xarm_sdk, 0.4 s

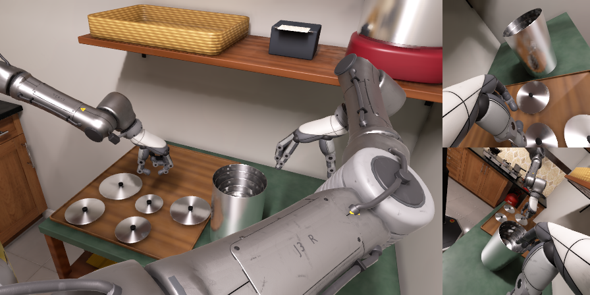R 728 -25 299, 0 -1 -100, -45 89 0, 104, tips 9 -10 133, 25 113 135, 6 113 135, -12 113 131. L 535 362 145, -7 3 -100, -86 51 7, 10, tips 17 -32 122, 18 -69 123, 7 -47 80, -11 -43 71. Base. Camera 153 -344 733, 58 62 -52, 75 -66 5
right.set_servo_cartesian([728.0, -24.7, 298.7, -179.8, -0.3, -153.2])
right.set_gripper_position(850)
right.move_thumb(8.8, -9.9, 132.6)
right.move_index(24.7, 112.5, 134.8)
right.move_middle(6.1, 113.1, 134.8)
right.move_ring(-11.8, 112.9, 131.1)
left.set_servo_cartesian([534.8, 362.0, 144.9, 175.9, -0.7, -120.7])
left.set_gripper_position(81)
left.move_thumb(16.6, -31.8, 121.9)
left.move_index(18.1, -69.0, 123.0)
left.move_middle(6.7, -46.8, 79.6)
left.move_ring(-10.9, -43.3, 70.5)
base.move(0.0, 0.0, 0.0)

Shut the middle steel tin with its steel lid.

right.set_servo_cartesian([728.0, -24.7, 298.7, -179.8, -0.4, -153.2])
right.set_gripper_position(847)
right.move_thumb(8.7, -9.9, 132.6)
right.move_index(24.5, 111.9, 134.8)
right.move_middle(6.7, 113.5, 134.7)
right.move_ring(-12.2, 113.5, 131.2)
left.set_servo_cartesian([527.5, 377.3, 82.5, 178.2, 0.1, -112.7])
left.set_gripper_position(96)
left.move_thumb(16.1, -31.0, 122.4)
left.move_index(17.7, -70.3, 123.7)
left.move_middle(6.7, -47.1, 80.6)
left.move_ring(-10.9, -43.3, 70.7)
base.move(0.0, 0.1, 0.0)
